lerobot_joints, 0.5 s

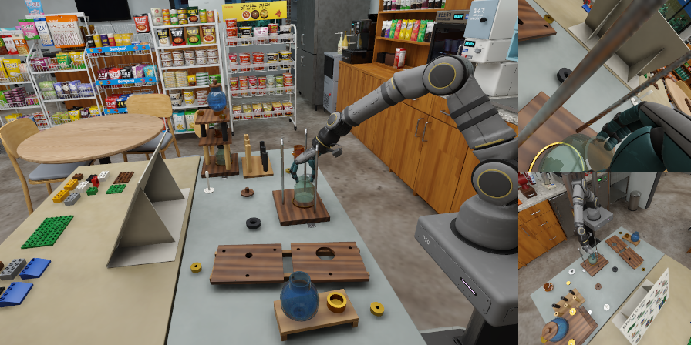R joints 64 33 15 96 36 27 -70, 431 -351 115, 0 0 -100, 98 -21 0, 34, tips 13 15 104, 18 62 105, 3 62 105. Torso joints 506. Base. Camera 648 540 615, -6 -89 -46, -99 10 -5
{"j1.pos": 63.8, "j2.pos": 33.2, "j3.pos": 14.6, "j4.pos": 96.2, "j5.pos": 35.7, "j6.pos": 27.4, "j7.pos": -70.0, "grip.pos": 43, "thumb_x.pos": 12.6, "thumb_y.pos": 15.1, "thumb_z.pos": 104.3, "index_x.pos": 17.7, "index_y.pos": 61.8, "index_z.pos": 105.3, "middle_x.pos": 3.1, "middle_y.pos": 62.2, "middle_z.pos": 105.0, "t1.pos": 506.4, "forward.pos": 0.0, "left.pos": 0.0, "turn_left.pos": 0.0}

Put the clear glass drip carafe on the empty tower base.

{"j1.pos": 63.9, "j2.pos": 33.5, "j3.pos": 14.8, "j4.pos": 96.3, "j5.pos": 35.9, "j6.pos": 26.9, "j7.pos": -70.4, "grip.pos": 24, "thumb_x.pos": 13.9, "thumb_y.pos": 35.1, "thumb_z.pos": 99.5, "index_x.pos": 17.1, "index_y.pos": 48.7, "index_z.pos": 102.3, "middle_x.pos": 3.5, "middle_y.pos": 54.6, "middle_z.pos": 102.9, "t1.pos": 506.4, "forward.pos": 0.0, "left.pos": -0.1, "turn_left.pos": 0.0}
